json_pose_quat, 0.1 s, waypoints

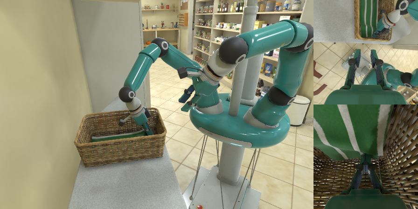R 458 -284 906, -27 27 -92, -71 -71 0, 0. L 518 -73 1144, 2 -57 -82, -66 -62 43, 28. Camera 1051 191 1426, -73 -53 -43, -58 82 -3
{"right": {"position": [0.458, -0.284, 0.906], "rotation": [0.075, -0.905, 0.376, 0.183], "gripper": 0.000}, "left": {"position": [0.518, -0.073, 1.144], "rotation": [0.280, 0.894, -0.331, 0.113], "gripper": 0.028}}

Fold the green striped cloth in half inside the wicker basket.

{"right": {"position": [0.452, -0.278, 0.901], "rotation": [0.075, -0.905, 0.375, 0.185]}, "left": {"position": [0.519, -0.074, 1.143], "rotation": [0.282, 0.894, -0.331, 0.110]}}
